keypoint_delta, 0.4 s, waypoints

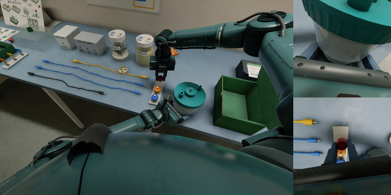R 71 493 487, 1 100 1, 100 -1 -4, 26. L 169 545 342, 79 37 49, 54 -1 -84, 97. Base. Head -18 54. Camera 1416, 0 80 59, 100 0 0

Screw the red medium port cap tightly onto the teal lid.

R510437478528500486472501509 L500500500495501509505500492 B500500500
